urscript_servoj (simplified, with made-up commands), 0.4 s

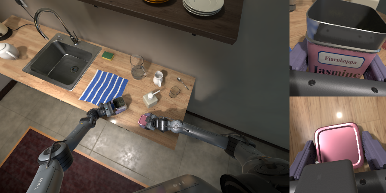R joints 2 34 -54 100 -14 -33 28, 351 -51 20, 39 47 -79, 76 -64 0, 83. L joints 39 22 -94 36 10 62 -131, 509 85 52, 17 -97 -17, -99 -17 0, 79. Torso joints 786. Base. Camera 214 -15 881, 35 -10 -93, -28 -96 0
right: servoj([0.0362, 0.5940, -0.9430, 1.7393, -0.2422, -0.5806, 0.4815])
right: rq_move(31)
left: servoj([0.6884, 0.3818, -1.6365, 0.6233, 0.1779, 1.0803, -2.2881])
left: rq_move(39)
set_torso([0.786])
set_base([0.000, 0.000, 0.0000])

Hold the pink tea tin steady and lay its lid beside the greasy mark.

right: servoj([0.0362, 0.5932, -0.9433, 1.7370, -0.2423, -0.5799, 0.4810])
right: rq_move(1)
left: servoj([0.6887, 0.3823, -1.6366, 0.6241, 0.1779, 1.0798, -2.2880])
left: rq_move(0)
set_base([0.000, 0.000, 0.0001])
